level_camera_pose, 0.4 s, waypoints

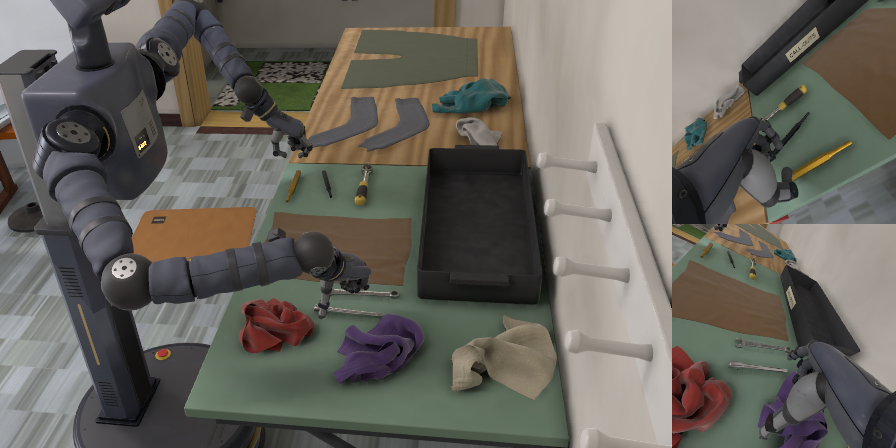R -45 912 1116, -7 99 9, 60 -3 80, 72, tips 15 -12 123, 15 105 124, 7 44 75, -10 40 66, -21 39 60. L -175 936 1746, 0 100 0, -99 0 15, 17, tips 17 -25 106, 17 -70 107, 6 -43 75, -10 -40 66, -21 -39 60. Base. Camera 1019, -3 55 83, 100 6 0
R489728529493599509560497580072t500500500i500500500m500500500r500500500l500500500 L456734687500600500401500515017t500500500i500500500m500500500r500500500l500500500 B500500500

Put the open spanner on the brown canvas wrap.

R499734563500600500516500599071i500500501 Lt500501501m500500501r500500501
